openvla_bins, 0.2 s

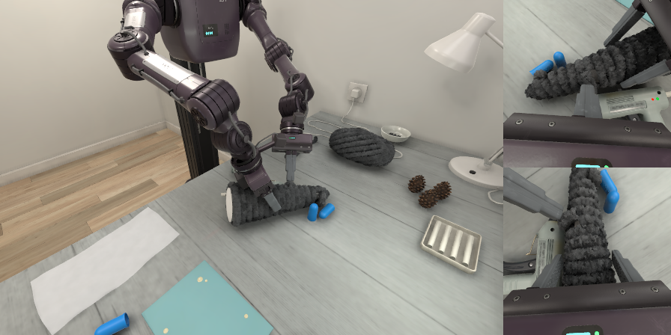R 48 73 596, 43 66 62, 28 56 -78, 76. L 109 27 640, -5 99 -11, -100 -4 8, 0. Camera 473, -1 -81 -58

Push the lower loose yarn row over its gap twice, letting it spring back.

128 128 128 128 128 128 174 122 133 125 128 128 128 0
